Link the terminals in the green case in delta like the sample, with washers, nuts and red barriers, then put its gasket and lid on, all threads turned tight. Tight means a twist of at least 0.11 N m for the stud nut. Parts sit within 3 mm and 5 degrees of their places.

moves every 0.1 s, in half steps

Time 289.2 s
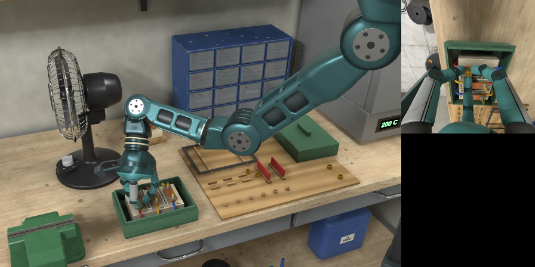C531 R462687474500600500506500600014t500485653i513508653m486508654e526630469

R500500502500544500500t500501499i497498498m503498498
R500502502502594500500t500506496i491495494m511493493
R502502500500620500500t500511494i485492491m518490490
R502500498500626500500t500510495i487493493m515491492
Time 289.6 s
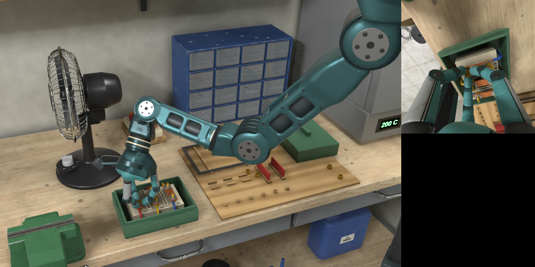C531 R463687474500600500555499583009t500487652i511506652m488507652e534636467

R500498498500626500500t500503499i497498499m503498499
R500498498500610502500t500499501i502501501m497502501
R500498498500526502500t500498501i502501501m497502501
R500500498502436500500t500497500i503501500m497502500
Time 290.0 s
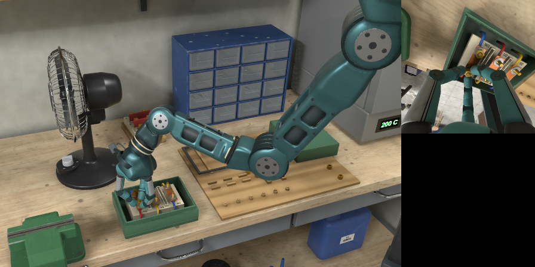C531 R463687474500600500594500535014t500485653i513508653m486508653e541642462

R500502502502386500500t500496500i502501500m497502500
R498500502500374500500t500504499i498499499m504497499
R498500502498374500500i498499500
R498498500498382500500t500505500
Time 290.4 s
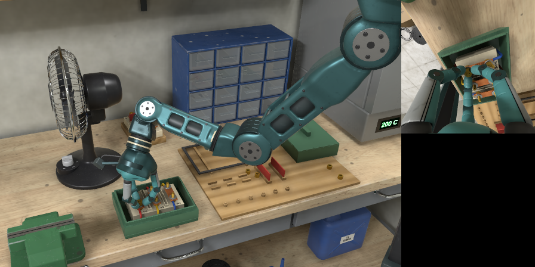C531 R463687474500600501537499593013t500486653i513508653m487507653e531634468

R500498498498424500500t500502499i496498498m503498498
R500498500500478500500t500507496i489494494m510494494
R500500502500544500500t500512493i483490489m518490489
R500498502500594500500t500509495i487492492m514492491
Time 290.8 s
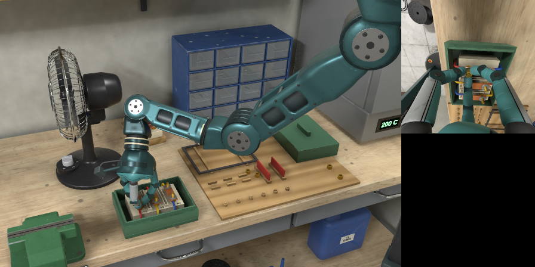C531 R462687474500600500516500599009t500488652i511506652m488507652e528631469

R500498500500620500500i488493493m514492492
R500498500502626500500t500510495i486492492m515491491
R502498500502626500500t500511494i484491490m517490489
R500498500500618502500t500509495i487493493m514492492
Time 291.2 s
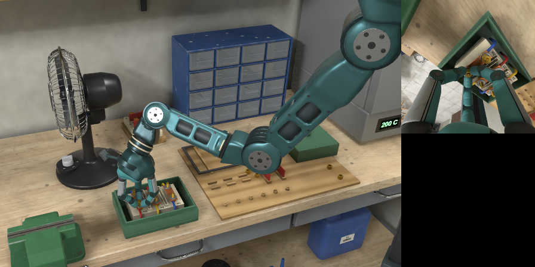C531 R462687474501600500586499552009t500488652i511506652m489506652e539640463

R500496500500576502500t500503499i496498498m505497498
R500496498500530502500t500499500i501500500m499500500
Rt500498500i501501500m499501500
R500498500500500500500i501501499m499501499
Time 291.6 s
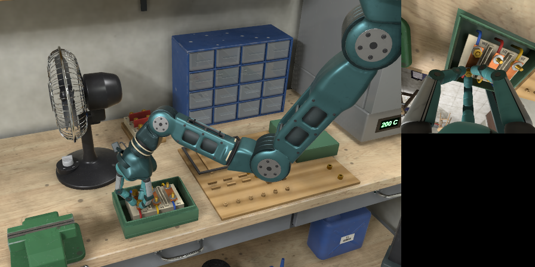C531 R462687474500600500598500520013t500486652i513508653m487508653e542642461

R500500500t500498499i501501499m498501499
Rt500494500i505503500m495503500
Rt500492500i506504500m493504500
Rt500494501m495503500
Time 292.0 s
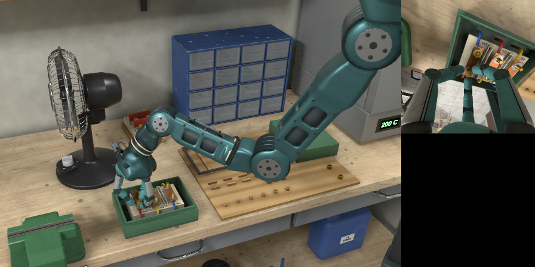C531 R462687474500600500598500520023t500480651i517510652m483510652e542642461

Ri503502500
Rt500498501
hold
hold
R502500500500462500500t500502499i498499499m502499499
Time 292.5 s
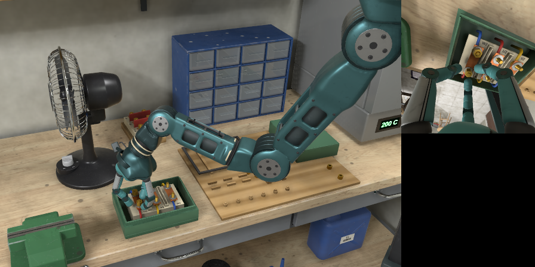C531 R462687474500600500598500522029t500477653i520511652m480511652e542642461

R502500500500426500500t500506498i494497498m506496498
R500500502500406500500t500502500i499499500m501499500
R498500502500404500500t500504498i495497498m505497498
R498500500500404500500t500497501i503502501m497502501
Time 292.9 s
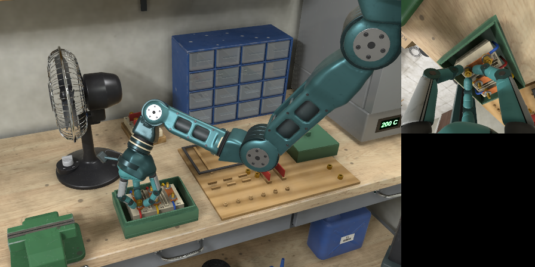C531 R463687474500600500564500577020t500481651i516509650m484509651e537639465

R500500500500412500500
R500500500498442500500
R500498500
Ri500500501
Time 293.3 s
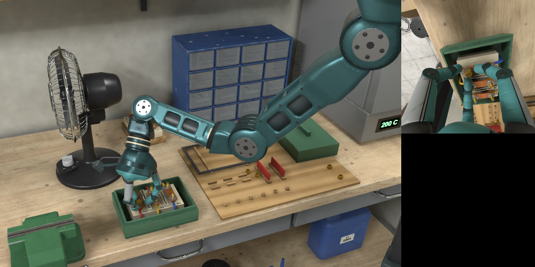C531 R463687474500600500534500594028t500478652i519511652m481511652e531634468

Rt500502500i499499501m501499501
Rt500505500i497498500m503498500
Ri496497500m504498500
Rt500505500i496497500m504498500
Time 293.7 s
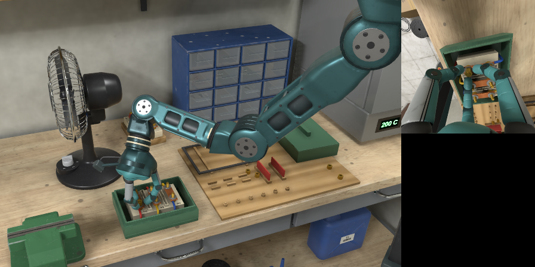C531 R463687474500600500535500594020t500483652i516509652m484509652e531634468

Rt500504500i496498500m504498500
Rt500504500i496497500m504498500
R500500500t500505500i496497500m504498500
Rt500505500i496497500m504498500
